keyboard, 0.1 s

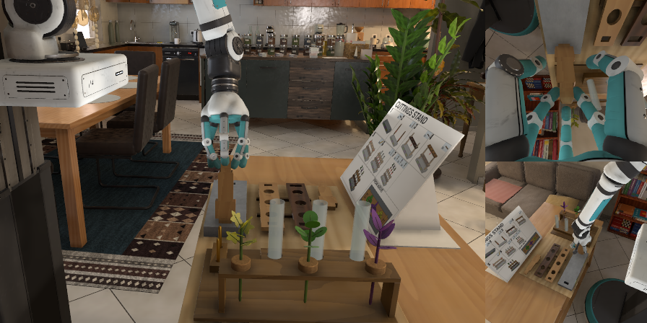R -32 291 865, 3 92 -38, 58 -33 -75, 63, tips 0 -59 146, 57 -19 147, 11 13 153, -25 35 147, -15 -7 151. Base. Camera 475, 1 32 95, 100 -2 0

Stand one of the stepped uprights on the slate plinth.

> f5 x15
